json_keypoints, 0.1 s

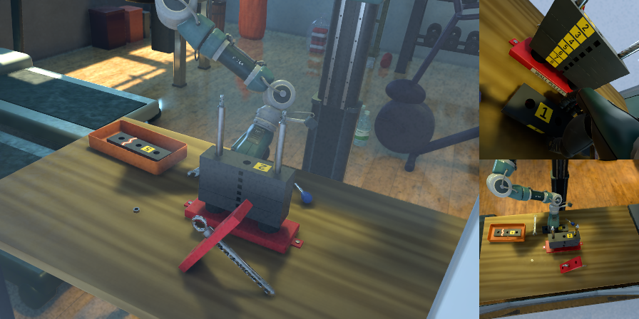R 347 -91 824, -2 -9 -100, 100 -9 -1, 49, tips 15 17 124, 21 79 125, 4 83 125, -12 85 122, -28 89 109. Base. Camera 1184 241 1395, -80 -35 -49, -44 90 7
{"arm": {"points": [349.1, -79.6, 943.0, 312.3, -87.9, 823.9, 381.5, -94.0, 823.2], "thumb": [15.4, 16.6, 124.2], "index": [20.9, 79.2, 125.0], "middle": [3.9, 83.0, 125.1], "ring": [-12.2, 84.6, 121.9], "little": [-27.6, 89.5, 109.1]}, "base": [0.0, 0.0, 0.000]}

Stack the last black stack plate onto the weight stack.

{"arm": {"points": [349.3, -79.5, 943.9, 320.5, -88.4, 824.7, 373.9, -93.1, 824.1], "thumb": [17.3, 46.5, 116.4], "index": [20.8, 62.0, 122.3], "middle": [3.9, 72.0, 123.1], "ring": [-12.2, 79.6, 120.9], "little": [-27.5, 86.5, 109.2]}}
